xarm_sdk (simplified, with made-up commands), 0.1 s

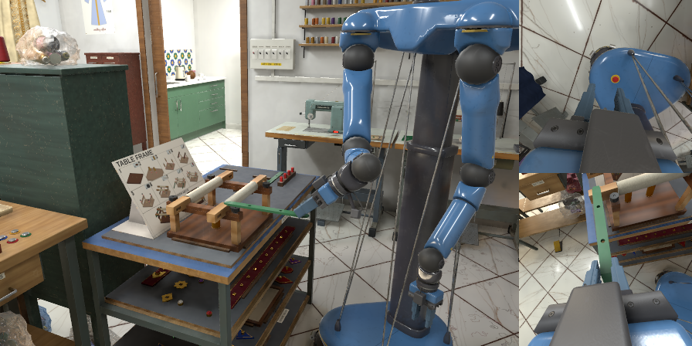R 556 17 991, 39 -65 -66, -88 -48 -4, 23. L 175 213 567, 0 0 -100, 0 -100 0, 38. Base. Camera 1280 782 1436, -57 -76 -30, -80 60 0
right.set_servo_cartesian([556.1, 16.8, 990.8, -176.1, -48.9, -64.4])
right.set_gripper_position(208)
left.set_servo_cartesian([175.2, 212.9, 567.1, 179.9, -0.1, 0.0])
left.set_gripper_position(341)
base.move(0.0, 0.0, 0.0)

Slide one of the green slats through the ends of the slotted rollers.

right.set_servo_cartesian([555.3, 19.0, 960.4, -178.9, -49.8, -61.3])
right.set_gripper_position(0)
left.set_servo_cartesian([175.0, 212.6, 567.2, 180.0, -0.1, 0.0])
base.move(0.1, 0.1, 0.0)
